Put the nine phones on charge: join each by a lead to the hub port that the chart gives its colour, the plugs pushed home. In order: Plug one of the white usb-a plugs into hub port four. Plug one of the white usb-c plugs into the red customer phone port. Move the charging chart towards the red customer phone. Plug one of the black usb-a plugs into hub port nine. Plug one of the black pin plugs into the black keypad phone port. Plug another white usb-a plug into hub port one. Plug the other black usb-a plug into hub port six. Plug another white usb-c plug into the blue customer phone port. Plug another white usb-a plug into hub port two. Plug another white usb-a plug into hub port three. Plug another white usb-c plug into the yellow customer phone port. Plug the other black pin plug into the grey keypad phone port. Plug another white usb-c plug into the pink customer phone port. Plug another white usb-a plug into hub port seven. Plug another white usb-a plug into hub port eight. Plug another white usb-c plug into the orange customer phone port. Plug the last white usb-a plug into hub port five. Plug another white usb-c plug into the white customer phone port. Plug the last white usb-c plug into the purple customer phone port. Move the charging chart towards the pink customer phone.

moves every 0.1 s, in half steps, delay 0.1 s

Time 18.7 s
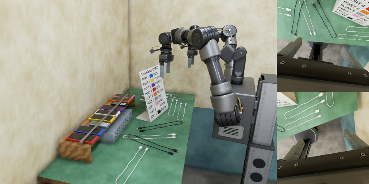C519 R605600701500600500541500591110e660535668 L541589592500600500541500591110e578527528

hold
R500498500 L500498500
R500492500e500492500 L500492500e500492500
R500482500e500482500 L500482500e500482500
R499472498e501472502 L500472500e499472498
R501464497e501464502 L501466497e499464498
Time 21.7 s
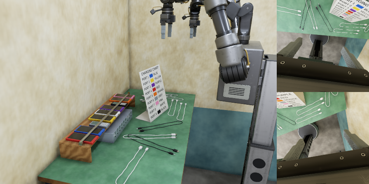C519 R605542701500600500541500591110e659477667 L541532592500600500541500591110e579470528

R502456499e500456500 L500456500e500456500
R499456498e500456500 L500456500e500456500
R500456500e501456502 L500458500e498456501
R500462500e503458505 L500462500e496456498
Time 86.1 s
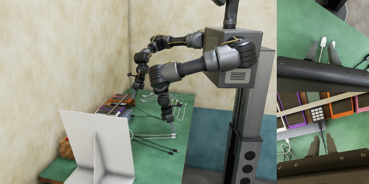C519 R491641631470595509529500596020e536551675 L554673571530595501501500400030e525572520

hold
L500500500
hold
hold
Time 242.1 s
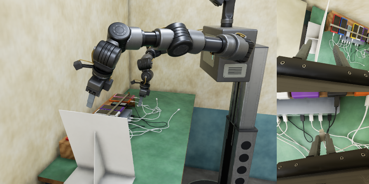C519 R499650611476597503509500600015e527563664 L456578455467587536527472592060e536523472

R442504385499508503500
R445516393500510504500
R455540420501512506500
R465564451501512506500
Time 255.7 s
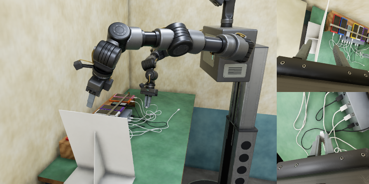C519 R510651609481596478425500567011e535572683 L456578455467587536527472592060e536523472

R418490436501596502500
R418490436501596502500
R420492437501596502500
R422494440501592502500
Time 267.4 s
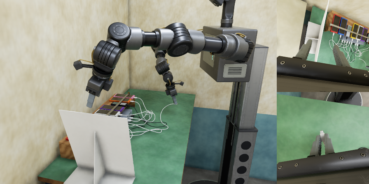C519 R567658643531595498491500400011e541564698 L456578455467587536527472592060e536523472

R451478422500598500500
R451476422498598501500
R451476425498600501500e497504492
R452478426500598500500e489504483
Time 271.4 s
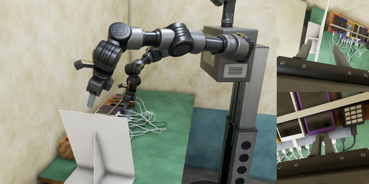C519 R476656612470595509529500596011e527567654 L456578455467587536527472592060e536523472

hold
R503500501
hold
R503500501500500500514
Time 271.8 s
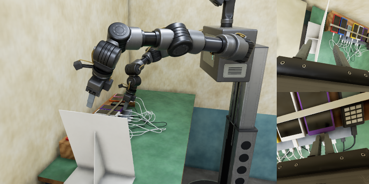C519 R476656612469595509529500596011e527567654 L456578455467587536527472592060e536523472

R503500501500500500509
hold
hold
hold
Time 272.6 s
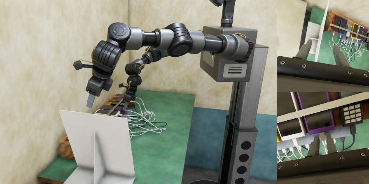C519 R477652612469595509529500596020e527566655 L456579455467587536527472592060e536523472

R519424542502496499500
R518436578501492497500e505454587
R515454606500490496500
R512470622500488496500
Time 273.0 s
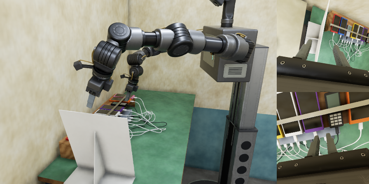C519 R480639625470595508524499597020e527557671 L456578455467587536527472592060e536523472

R511474630498488497500
R511476627498488497500
R511474627500488496500e551474605
R512474622500488496500e555472595 L500508500
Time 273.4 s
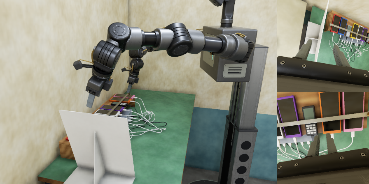C519 R482634651471596505516500599020e536553695 L456578455467587536527472592060e536523472

R512474625500488496500e558472589 L495524503
R512476625501488497500e559478579 L491536508
R510476621501488497500e557480568 L490542511
R510478607501490497500e551484555 L490540511
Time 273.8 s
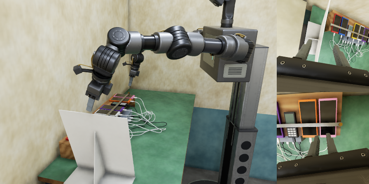C519 R484629677473596502507500600020e548548712 L455585456467587536527472592060e535527473

R507482583499492498500e539486539 L492538510
R504488552e524488523 L493528504
R502494522 L497516502
hold
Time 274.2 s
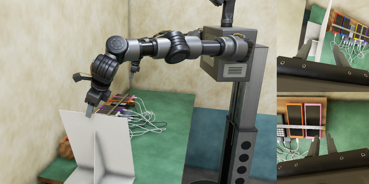C519 R485626689474597500503500600020e554546718 L453590458467587536527472592060e534531474

hold
hold
hold
hold
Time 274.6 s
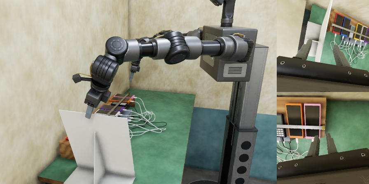C519 R485626689474597501503500600020e554546718 L453591458467587536527472592060e534531474

L493520507
L483540515498500501500
L482550521
L483542518
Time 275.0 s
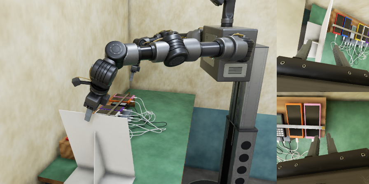C519 R485626689474597501503500600020e554546718 L451597461467587536528473592060e532536476

L490526511
hold
hold
L502498499500500500460
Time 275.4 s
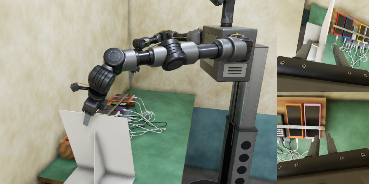C519 R485626689474597501503500600020e554546718 L450600462466587535528473592060e532538477

L500500500500500500460
L498500501500500500460
L500500500500500500460
L502500499500500500471
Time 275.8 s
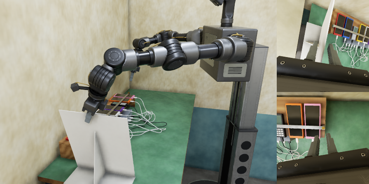C519 R485626689474597501503500600020e554546718 L449600462466587535528473592014e532538477

L502498499
hold
hold
R500500500
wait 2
L506472499
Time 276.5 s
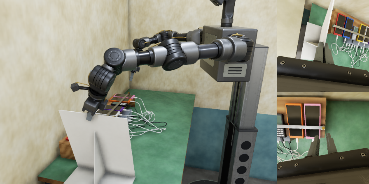C519 R485626689474597501503500600020e554546718 L450600462466587535528473592003e532538477

L517446494502500499500
L547446485503498501500e541434437
L580462476503498501500e577440381
L602466474503504501500e608458355
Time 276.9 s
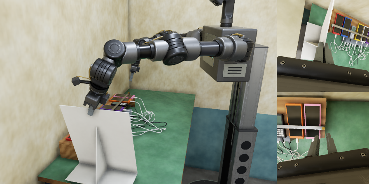C519 R484627689474597501503500600020e554546718 L455593460466588534526474593003e540528465

L608470473503508501500e611480372
L607476478503514501500e606492394
L605478491504520500500e591494422
L605480505504530500500e581492440
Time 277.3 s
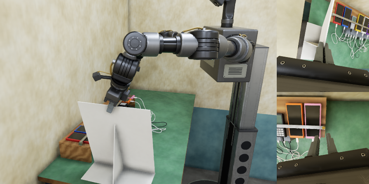C519 R485626688474597501503500600020e554546718 L477588455468588536533474591003e561525443

L606482514502538499500e572490453
L604482527502544499500e563478465
L600484544502548499500e552478474
L590488564503546498500e541486482
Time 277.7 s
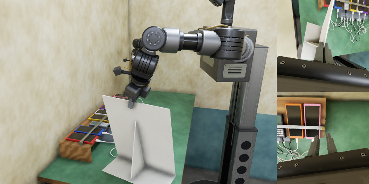C519 R485626689474597501503500600020e554546718 L497584459480588544556474579003e575521435

L573490579502544499500
L562492591502542499500
L555492595502540499500
L552492595503536498500
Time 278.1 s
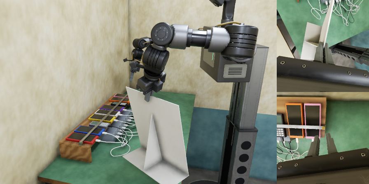C519 R485626689474597501503500600020e554546718 L512583475494588548577474558003e578521434

L552492595502536499500
L550494596502532499500
L545494599502530499500e472484520
L539496603501526497500e465480524
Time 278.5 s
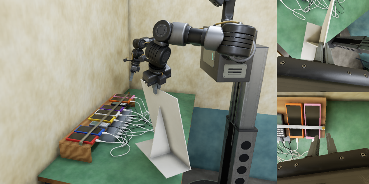C519 R485626689474597501503500600020e554546718 L521582494505587548588474538003e575519436

L533494602501522497500
L530496604501520497500
L529496602502518499500
L529498602502518499500
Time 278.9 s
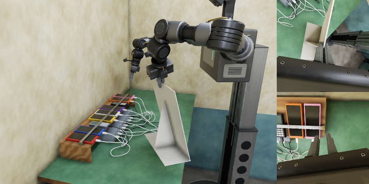C519 R485627689474597501503500600020e554546718 L527581515513588547593473524003e565517442

L530498601502516499500
L529496602501516497500
L528496605501518497500
L528496605501518497500
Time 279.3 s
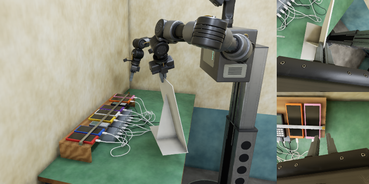C519 R485626689474597501503500600020e554546718 L533581535518587545595473513003e553515453

L529498602502518499500
L527496601500516500500e441488584
L528496598499516498500e446482588
L529496600502516499500e452484596
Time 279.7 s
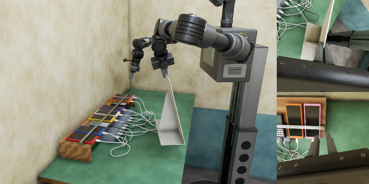C519 R485626689474597501503500600020e554546718 L538580556524587542596473501003e541512470

L527498596502516499500
L523496582500514500500
L519498564500512500500
L510498534
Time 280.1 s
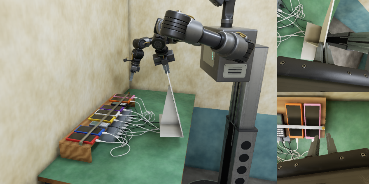C519 R485627689474597501503500600020e554546718 L542580575528587539596473491003e533511486

hold
hold
L502498496
L502498499499500498500
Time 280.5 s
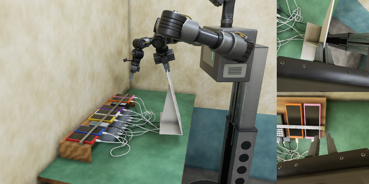C519 R485626689474597501503500600020e554546718 L543580578529587540596473489003e532511488

hold
hold
B500500495
B500500483
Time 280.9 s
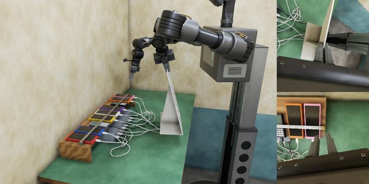C519 R485627689474597501503500600020e554546718 L543580578529587539596473489003e532511488

B500500465
R503500505 L502498503 B500500450
L503498508 B500500438
R505502508 B500500433
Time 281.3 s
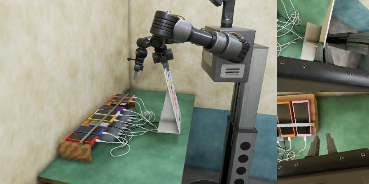C519 R497626704474597504514500599020e573546727 L543580587533587536594473479003e520511503

L502498503 B500500434
B500500442
B500500453
B500500470
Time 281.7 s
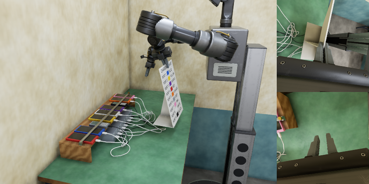C519 R523627729475597508532500595020e599546736 L546580605539587529588473462003e508511524

R497498495
R494500494
L497498495
hold
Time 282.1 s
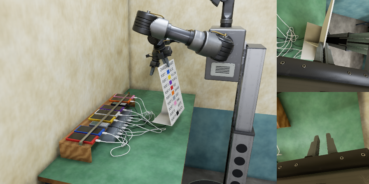C519 R527627732476597509535500594020e602546737 L547580608540587528587473459003e507511526

hold
hold
hold
hold
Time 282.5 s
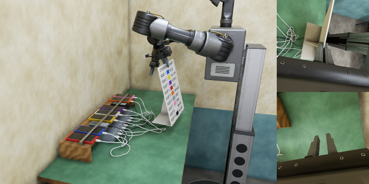C519 R527627732476597509535500594020e602546737 L546580608540587528587473459003e507511526

hold
L501498502
L509500525
L516502556500498500500
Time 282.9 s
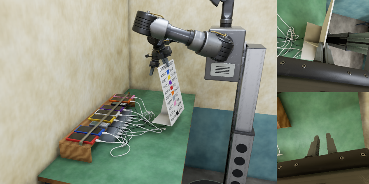C519 R527627731476597509535500594020e602546737 L546580608540587528587473459003e507511528

L523504582500496500500
L527504596500494500500
L529504600499494498500e518502597
L529504600500494500500e523504597
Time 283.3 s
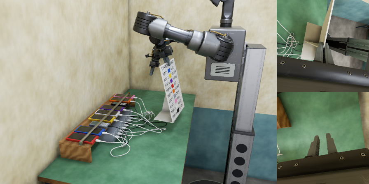C519 R527627732476597509535500594020e602546737 L551581625539587529588473462003e509512547

L528506598502494499500e529504595
L527508596
L521520586500496500500
L515532573
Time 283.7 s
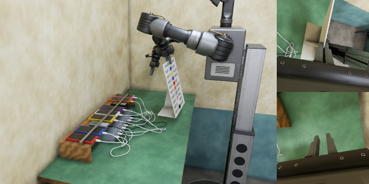C519 R527626732476597509535500594020e602546737 L556583645539587530589472464003e515513565

L507542557500498500500
L499546543
L492550533
L486546527
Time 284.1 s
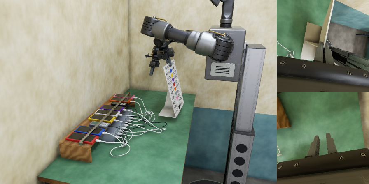C519 R527627732476597509535500594020e602546737 L557592657538587531590473465003e518520575

L479530523
L470514516
L466506510
L463502504
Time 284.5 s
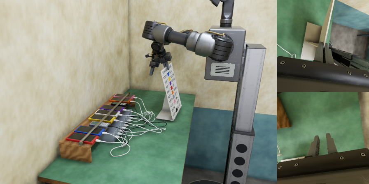C519 R527627732476597509535500594020e602546737 L552598662538587530590473465003e519523578

L463498504
L463498504e504492502
L464500506
L464500506
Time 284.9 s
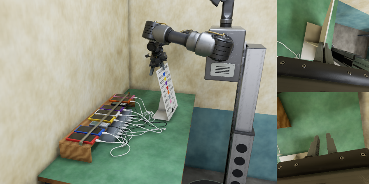C519 R527627732476597509535500594020e602546737 L544598663539587530590472465003e520523579

L464498506
L464498506
L464498506
L465500505
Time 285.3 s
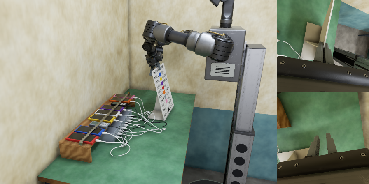C519 R527627732476597509535500594020e602546737 L537599664539587530590472465003e521523580

L464500506
L467500504
L480498503
L493498500
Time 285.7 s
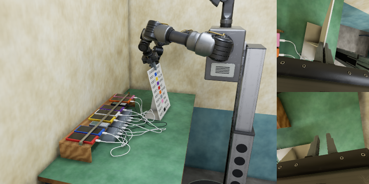C519 R527627732476597509535500594020e602546737 L530599665539587530590472465003e522523582

hold
hold
hold
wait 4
L502502499
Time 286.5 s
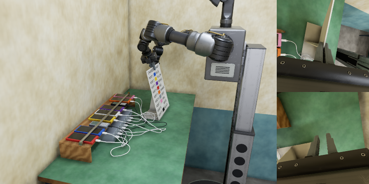C519 R527627732476597509535500594020e602546737 L530599665538587531590473465003e522523582

L502506499
hold
hold
hold
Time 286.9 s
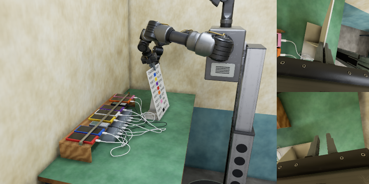C519 R527627732476597509535500594020e602546737 L530600665538587530590473465003e522524582

L499502498500500500532
hold
hold
hold
hold
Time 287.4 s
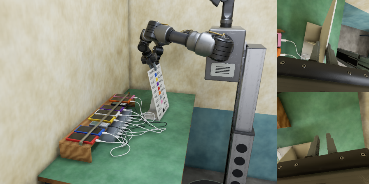C519 R527627732476597509535500594020e602546737 L530600665538587530590473466031e522524582

hold
L497486495
L487466487
L475444478
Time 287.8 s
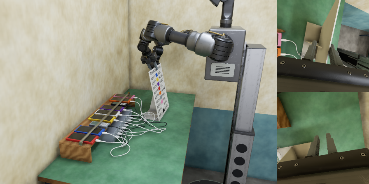C519 R527627732476597509535500594020e602546737 L529597664538587530590473466035e522522581

L469432472
L471430461
L479438444
L486446429e470454422
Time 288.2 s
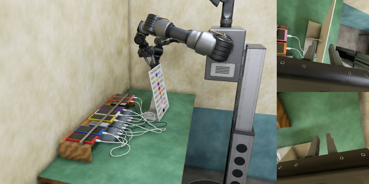C519 R527627732476597509535500594020e602546737 L523584656538587531590473465035e519513573

L493454417e469460413
L498464421e473470418
L499472434499500498500e481478432
L499480456
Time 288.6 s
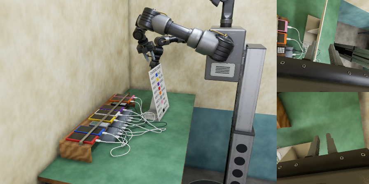C519 R527626731476597509535500594020e602546737 L522575641538587531590473466035e514506557

hold
hold
hold
hold
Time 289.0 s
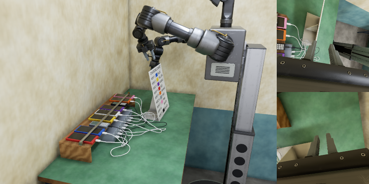C519 R527627732476597509535500594020e602546737 L522575639538587531590473466035e513505554

L501500497
hold
hold
hold
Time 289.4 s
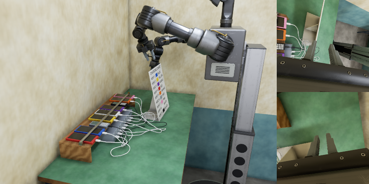C519 R527626732476597509535500594020e602546737 L522575638538587530590473466035e513505554

hold
hold
hold
hold
hold
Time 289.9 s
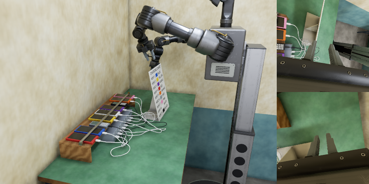C519 R527627732476597509535500594020e602546737 L522575638538587530590472466035e513505554

hold
hold
hold
hold
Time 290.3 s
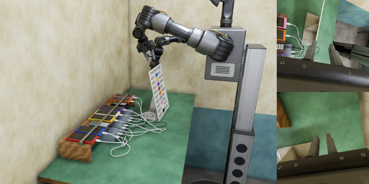C519 R527627732476597509535500594020e602546737 L522575638538587530590473466035e513505554

done
